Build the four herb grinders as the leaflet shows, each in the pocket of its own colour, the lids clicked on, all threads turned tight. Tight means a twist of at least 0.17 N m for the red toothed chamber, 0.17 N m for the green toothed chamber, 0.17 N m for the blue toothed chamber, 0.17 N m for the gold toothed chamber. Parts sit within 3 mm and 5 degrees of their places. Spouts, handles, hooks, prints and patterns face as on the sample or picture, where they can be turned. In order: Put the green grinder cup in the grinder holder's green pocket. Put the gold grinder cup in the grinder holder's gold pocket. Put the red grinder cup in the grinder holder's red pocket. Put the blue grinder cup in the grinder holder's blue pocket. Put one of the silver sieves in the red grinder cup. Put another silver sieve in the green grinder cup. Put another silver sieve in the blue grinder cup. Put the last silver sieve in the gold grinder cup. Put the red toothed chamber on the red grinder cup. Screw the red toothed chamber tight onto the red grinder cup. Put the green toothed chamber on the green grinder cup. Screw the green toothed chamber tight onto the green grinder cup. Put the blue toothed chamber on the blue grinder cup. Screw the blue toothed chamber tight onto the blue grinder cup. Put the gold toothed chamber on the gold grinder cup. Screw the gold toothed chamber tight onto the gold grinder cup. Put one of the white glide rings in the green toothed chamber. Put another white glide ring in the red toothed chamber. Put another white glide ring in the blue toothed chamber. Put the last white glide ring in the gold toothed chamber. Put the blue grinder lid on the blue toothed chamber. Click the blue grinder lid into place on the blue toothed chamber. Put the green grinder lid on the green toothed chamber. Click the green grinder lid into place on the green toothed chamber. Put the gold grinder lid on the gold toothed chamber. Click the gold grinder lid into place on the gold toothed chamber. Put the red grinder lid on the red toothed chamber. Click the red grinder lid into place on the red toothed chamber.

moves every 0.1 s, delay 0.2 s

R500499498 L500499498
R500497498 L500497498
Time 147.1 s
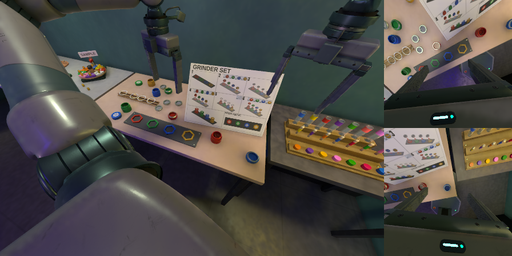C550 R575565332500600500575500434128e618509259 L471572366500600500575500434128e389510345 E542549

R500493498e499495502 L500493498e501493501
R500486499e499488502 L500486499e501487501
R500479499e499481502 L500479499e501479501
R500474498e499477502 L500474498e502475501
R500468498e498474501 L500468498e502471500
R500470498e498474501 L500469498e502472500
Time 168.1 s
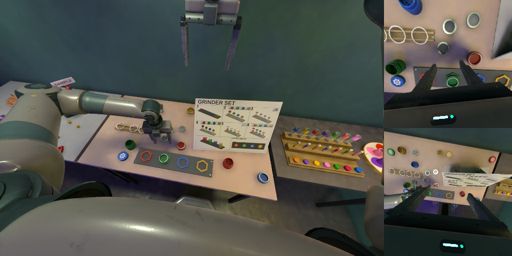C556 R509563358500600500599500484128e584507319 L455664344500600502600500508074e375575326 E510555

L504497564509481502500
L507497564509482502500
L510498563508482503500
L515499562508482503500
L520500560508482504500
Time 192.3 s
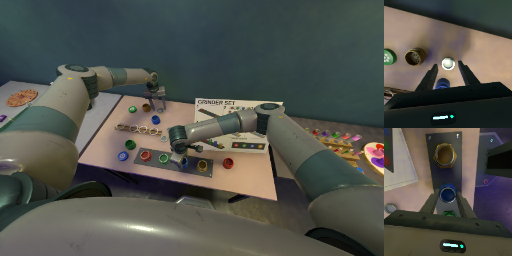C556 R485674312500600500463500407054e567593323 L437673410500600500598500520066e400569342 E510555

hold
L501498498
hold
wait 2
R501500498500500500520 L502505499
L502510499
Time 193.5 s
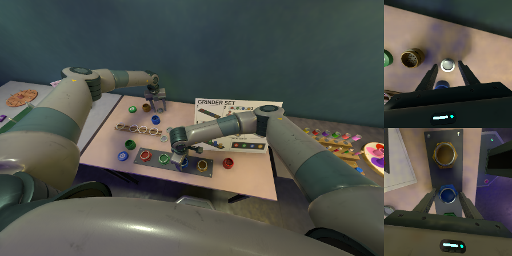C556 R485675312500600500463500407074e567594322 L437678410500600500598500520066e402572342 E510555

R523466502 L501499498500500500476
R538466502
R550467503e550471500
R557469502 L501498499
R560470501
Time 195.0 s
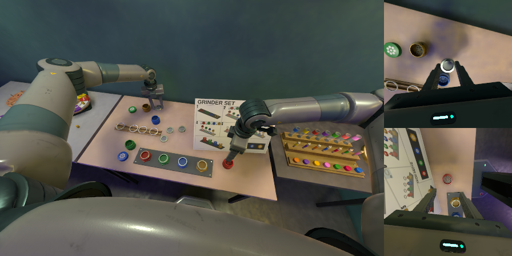C556 R547637311499600500463500407074e634560300 L436663401500600501598500520046e386559337 E510555

R561477484 L494495431
R561478483 L494497430
R560478482e537483430 L494500430
R559479481 L494502430
R554481481 L494505431
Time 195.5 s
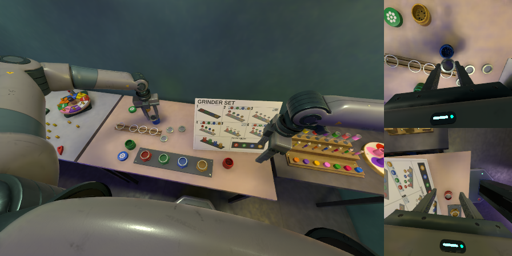C556 R577625305499600500463500407074e655552270 L434660369500600502598500520046e369555326 E510555

R547484482 L493507431e479504479
R535490486 L493508432
R524496490 L494508434
R513500494 L494509439
L495509446
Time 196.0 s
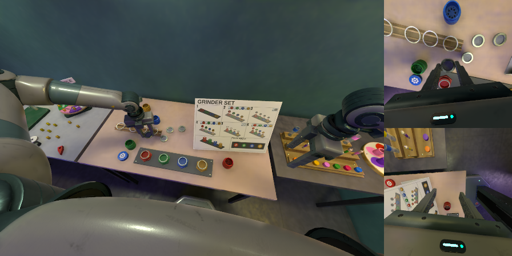C556 R597620299499600500463500407074e663549245 L431663339500600501598500520046e358558315 E510555

L496509460
L497509473
L499506486
hold
hold
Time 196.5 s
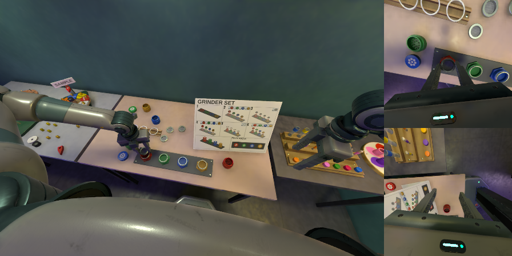C556 R598620298500600500463500407074e663550244 L430667322500600501598500520046e355562310 E510555

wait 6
R499499499 L499500499
hold
hold
R499499499 L499500499
hold
hold
L499502499
L499505498
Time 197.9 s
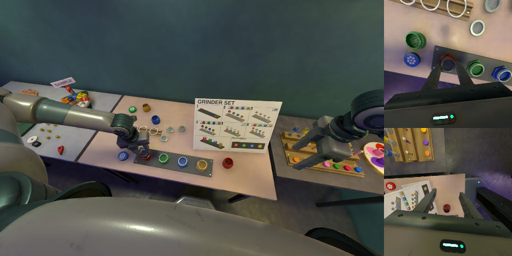C556 R598620298500600500463500407074e663549244 L430667322500600500598500520046e355562310 E510555

L499507498
L500507499e505502505
L500506499
L500505499
hold
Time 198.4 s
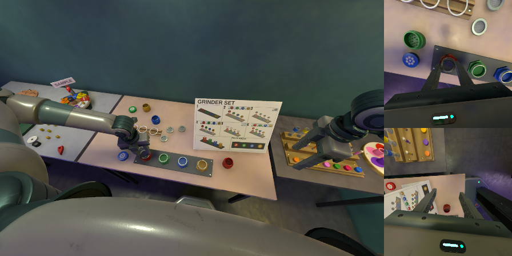C556 R598620298500600500463500407074e663549244 L430670321500600500598500520046e355563311 E510555

hold
L500501499500500500520
hold
hold
hold
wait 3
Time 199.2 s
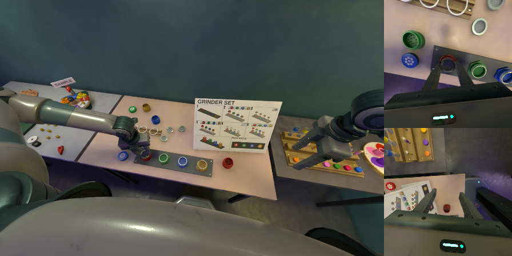C556 R598620298500600500463500407074e663549244 L430671321500600501598500520064e356564311 E510555

hold
L500497499
L500489500
L502481502
L508478510
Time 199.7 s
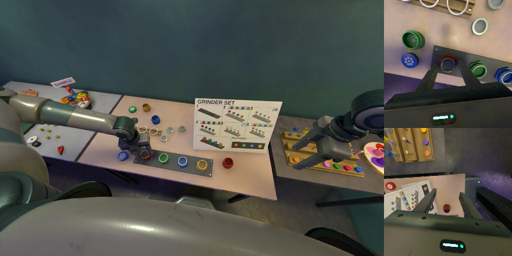C556 R598620298500600500463500407074e663549244 L430670321500600500598500520066e355563311 E510555

L516482520
L525488533
L532495542e534495537
L535504547e540500539
L535513546e542505537
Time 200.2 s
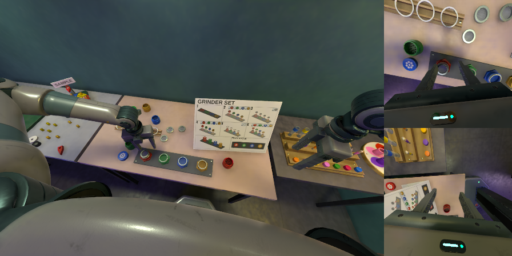C556 R598620298500600500463500407074e663549244 L438663332500600500598500520066e362560319 E510555

L531519540e540511531
L525521533e534513524
L518519523e524511516
R499499499 L510516514
L504509506
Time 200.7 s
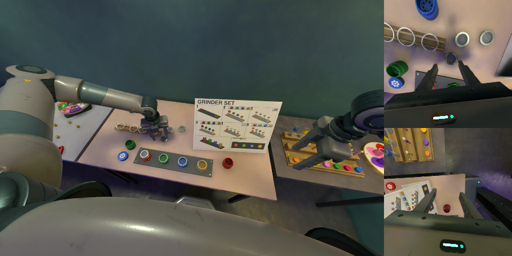C556 R598620298500600500463500407074e663549244 L450671349500600500598501520066e378564332 E510555

hold
L500500499
hold
hold
hold
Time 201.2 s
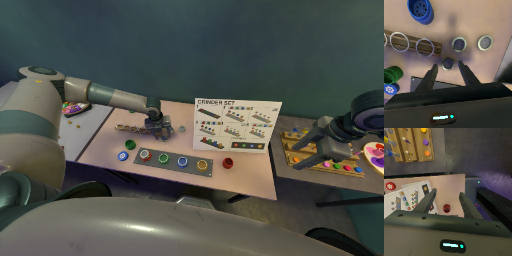C556 R598620298500600500463500407074e663550244 L452674351500600500598500520066e379565333 E510555

hold
L499505500
L499510500
L500513499
L500510499
L500506499
hold
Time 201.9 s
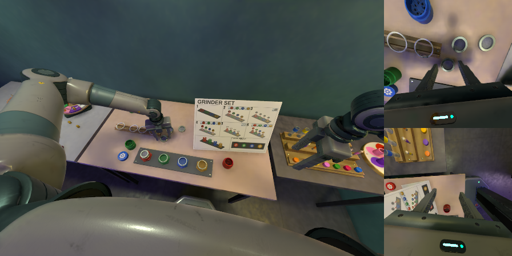C556 R598620298500600500463500407074e663550244 L452677351500600500598500520066e380568333 E510555

L499500499
hold
L499499499500501500476
hold
hold
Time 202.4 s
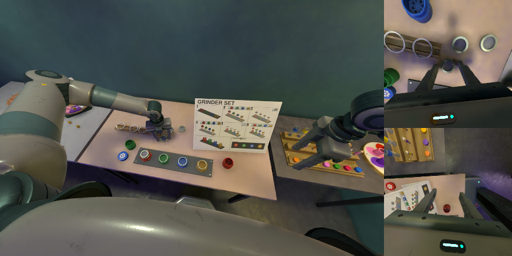C556 R598620298500600500463500407074e663550244 L452678351500600500598500520055e380568333 E510555

hold
L500494499
L500485499500500500495
L500477494
L501473485
L503474471
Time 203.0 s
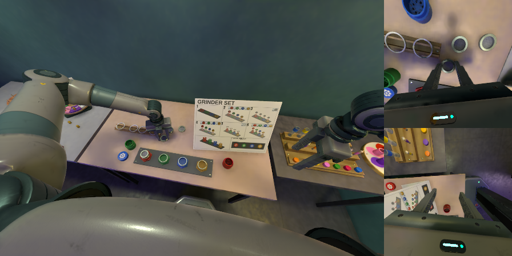C556 R598620298500600500463500407074e663550244 L452676351500600500598500519045e379566332 E510555

L505477459
L506483450e496498498
L507490445e501504500
L506497446e504507502
L506501452e505512502
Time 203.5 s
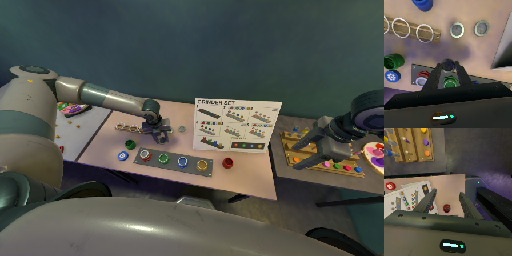C556 R598620298500600500463500407074e663549244 L454665333500600501598500519045e377564331 E510555

L504504462e506513502
L503505473
L501505484
L500503492
hold
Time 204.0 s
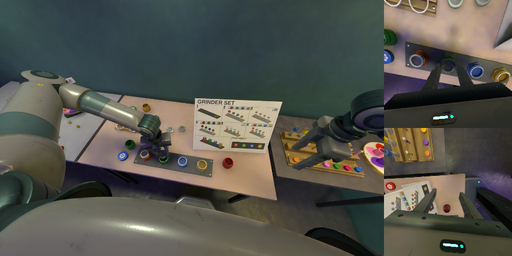C556 R598620298500600500463500407074e663549244 L457667318500600500598500519045e379569332 E510555

hold
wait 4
L501502499
L501505499500499500500
L501507499
L500507499
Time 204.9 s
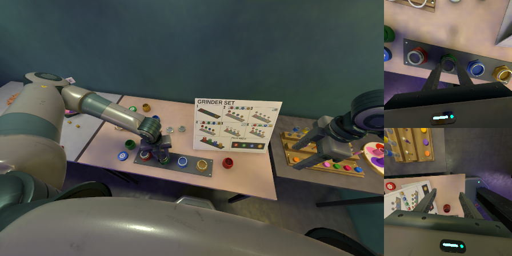C556 R598620298500600500463500407074e663549244 L457668317500600500598500520045e380570332 E510555

L500506499
L499505498
L500503499
hold
hold
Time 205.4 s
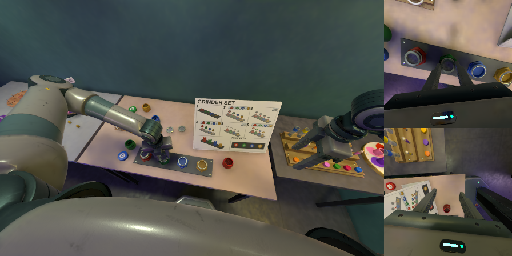C556 R598620298500600500463500407074e663549244 L457671317500600500598500520045e380572332 E510555

L500500499500500499521
hold
hold
hold
L499494500500502500500
L499484501500505500500
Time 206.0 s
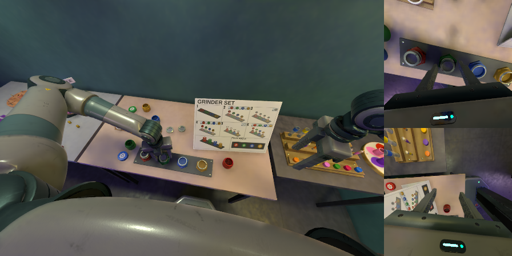C556 R598620298500600500463500407074e663549244 L457671317500600500598500520066e380572331 E510555

L500478508500508500500
L501480519500512500500
L502485535500514500500
L502491549500516500500e507474508
L503497558500516500500e510479509
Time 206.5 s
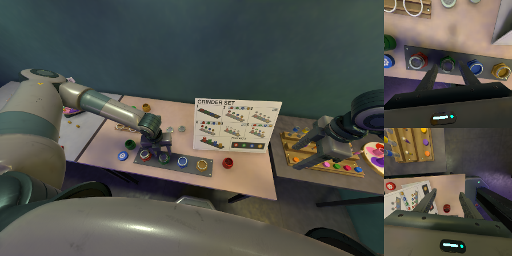C556 R598620298500600500463500407074e663549244 L457664323500600500600500507066e379565333 E510555

L503503562500516500500e514486510
L503510562500516500500e515494510
L502514561501516500500
L502517557501517500500
L502517550501517500500
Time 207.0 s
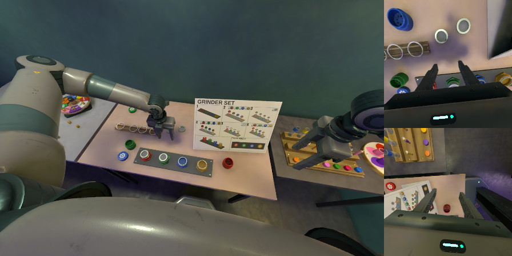C556 R598620298500600500463500407074e663549244 L459667353500600499598500479066e385559337 E510555

L501516539501515500500
L501514527501512500500
L500510515501508500500
L500505506
hold
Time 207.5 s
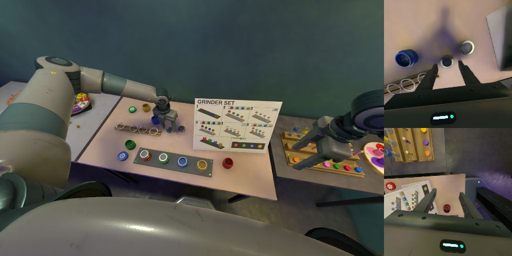C556 R598620298500600500463500407074e663549244 L459673367500600499592500461066e391562340 E510555

hold
hold
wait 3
L499504499
L499510500
L499512500
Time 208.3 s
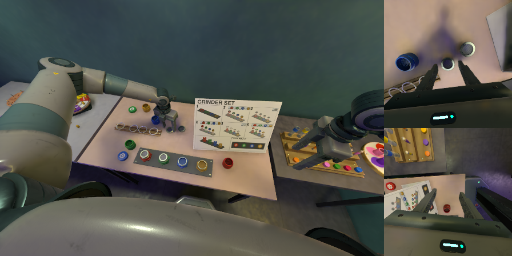C556 R598620298500600500463500407074e663549244 L459674368500600500592500460066e392562340 E510555

L499510500
hold
L499502498
hold
L499500499500500500476
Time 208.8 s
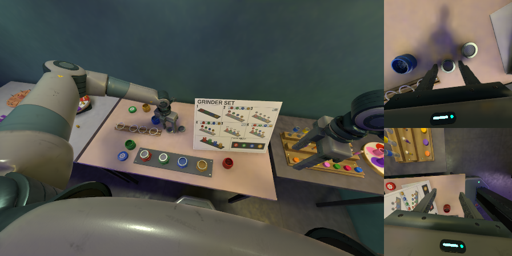C556 R598620298500600500463500407074e663549244 L459678368500600500592500460066e393565340 E510555

hold
hold
hold
L500498499
L500489499501500500494
L501480497
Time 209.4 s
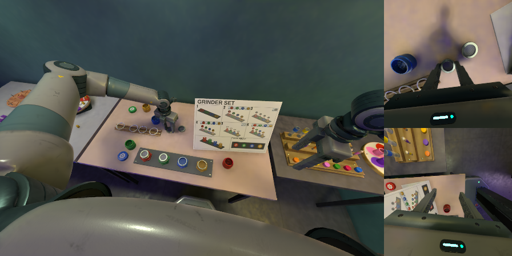C556 R598620298500600500463500407074e663549244 L459678368500600500592500460046e393565340 E510555

L504475488e496485500
L508476477e499486501
L515481463e501488502
L519485453
L522488445
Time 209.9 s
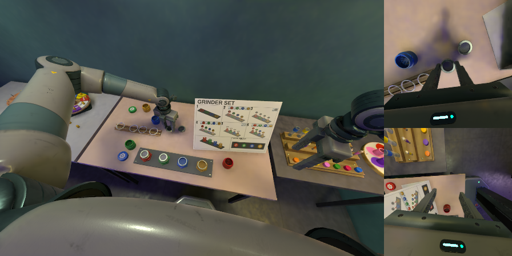C556 R598620298500600500463500407074e663549244 L461670363500600501592500460046e391560340 E510555

L523489443
L523491442
L524493442
L524497441
L523499443e530514510
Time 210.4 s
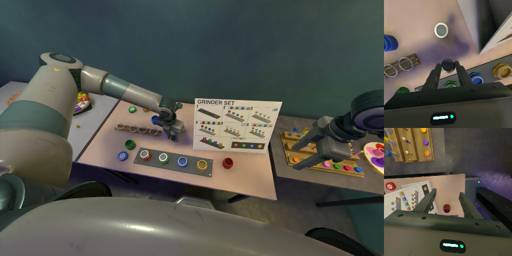C556 R598620298500600500463500407074e663550244 L472665339500600501592501460046e397561343 E510555

L521502448
L518503456
L513506467
L508506478499500499500
L503505488
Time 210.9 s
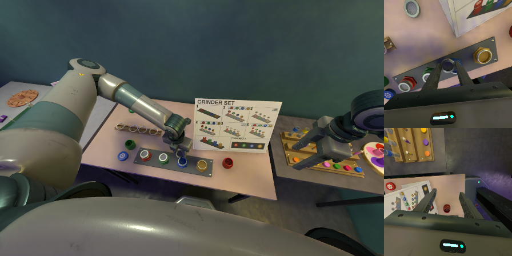C556 R598620298500600500463500407074e663550244 L482666315499600501592501460046e410569347 E510555

hold
hold
hold
hold
hold
